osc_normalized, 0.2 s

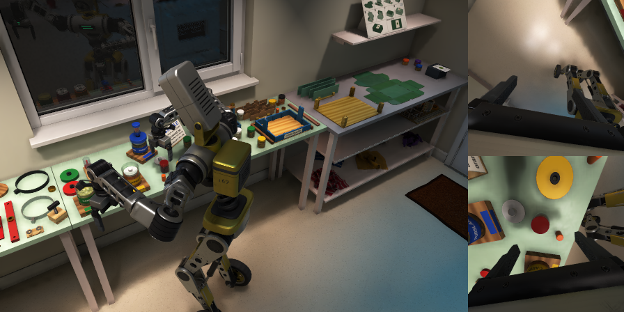R 399 -175 131, 0 0 -100, -98 19 0, 110. L 222 413 335, 0 0 -100, 0 -100 0, 110. Base. Camera -498 1076 1307, 29 -73 -62, -93 -38 1

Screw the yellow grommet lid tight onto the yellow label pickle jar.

[-0.157, -0.240, -0.075, 0.006, -0.008, 0.323, -0.99, 0.000, 0.000, 0.000, 0.000, 0.000, 0.000, -1.00, 0.000, 0.000, 0.000]
